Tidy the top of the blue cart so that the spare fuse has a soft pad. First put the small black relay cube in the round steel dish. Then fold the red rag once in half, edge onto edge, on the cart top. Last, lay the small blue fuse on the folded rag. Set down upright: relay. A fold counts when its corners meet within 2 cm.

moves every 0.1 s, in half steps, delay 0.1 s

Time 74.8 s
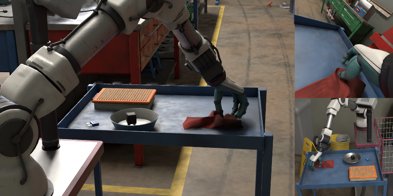C519 R559640613500600500588500547037t515520624i521573625m504572625r488572621e494533531

hold
hold
hold
R498490499t500499500i500501500m500501500r500501500
R500480500500502500500
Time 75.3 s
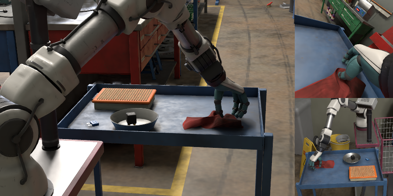C519 R559640613500600500588500547037t515521624i521573625m504573625r488574622e494533531

R501462506500506500500
R504452515500510500500t500499500
R513456538500520500500
R521468558500526500500
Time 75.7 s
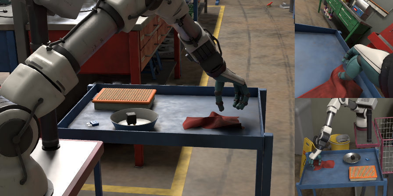C519 R561631617500600500592500539039t515520624i521574625m504574625r488575622e493533532

R519478564500526500500
R518484554500522500500
R513488538500516500500
R507492522500510500500
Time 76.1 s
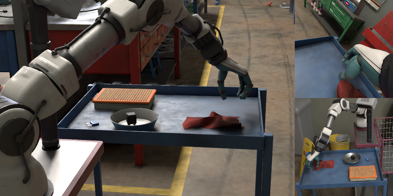C519 R565628628499600500597501524039t515520624i521574625m504574625r488575622e493544541

R502494508
hold
hold
hold
R498496499
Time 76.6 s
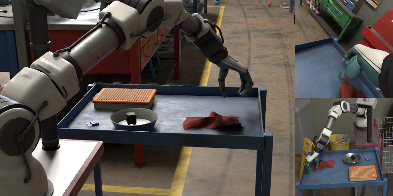C519 R565628630499600500598501522039t515520624i521574625m504574625r488575622e493546542

Rt500501500r500498500
R497496498501496498500t501505500i500497500m500498500
R496498495501490498500t501500500i500499500m500499500
R497498491500484500500t500505499i500497499m500498499
R495498487500476500500t500499500i500501500m500499500
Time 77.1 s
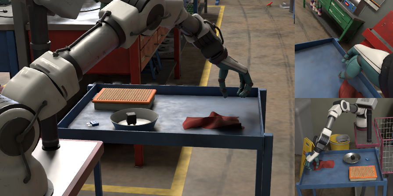C519 R565628629500600500596500528035t515522624i521572625m504573625r488573621e493544541

R494498484500468500500i500501500
R493500483499464502500
R494500481499462502500m500501500
R491500482500460500500
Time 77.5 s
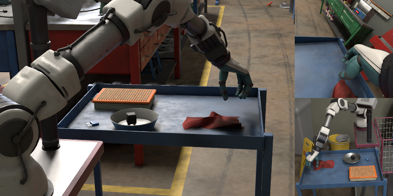C519 R564629626499600499586501552036t515522624i521573625m504572625r488573621e498540533

R491500482500462500500e538500449
R493500483499462502500
R494502481499462502500
R494500481500462500500
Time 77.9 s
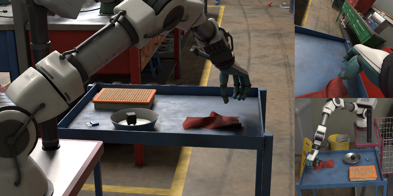C519 R563630622500600498568502574036t515522624i521573625m504573625r488573621e506541522

R492500480500462500500
R493502483499462502500
R493502483499462502500
R493500483499462502500
